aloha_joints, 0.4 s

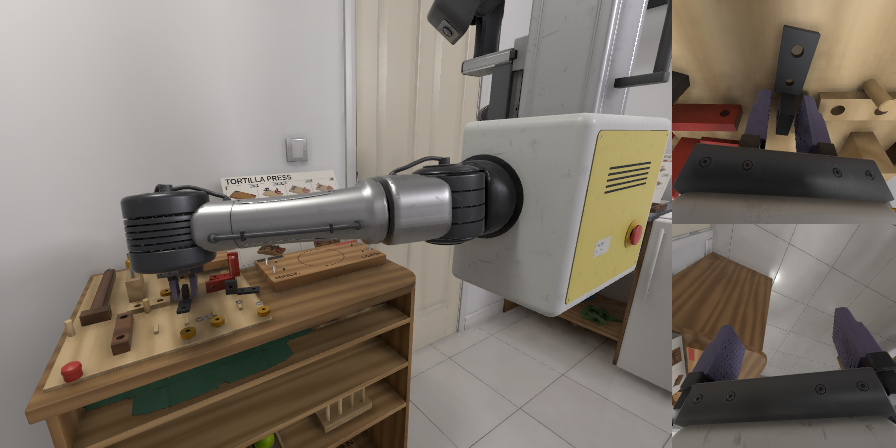R joints 118 75 -94 119 -72 107 -78, 389 -384 269, 0 0 -100, -82 -57 0, 94. L joints 84 72 -95 80 90 -80 -3, 505 569 31, 0 0 -100, 19 98 0, 28. Torso joints 270. Base. Camera -252 589 367, 83 -49 -26, -51 -86 -2
[1.474, 1.262, -1.654, 1.399, 1.568, -1.390, -0.055, 0.30, 2.064, 1.304, -1.636, 2.069, -1.248, 1.868, -1.368, 1.00, 0.270, 0.000, 0.000, 0.000]

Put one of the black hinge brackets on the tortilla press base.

[1.474, 1.262, -1.654, 1.399, 1.568, -1.389, -0.056, 0.00, 2.064, 1.304, -1.636, 2.069, -1.248, 1.867, -1.368, 1.00, 0.270, 0.000, 0.000, 0.000]
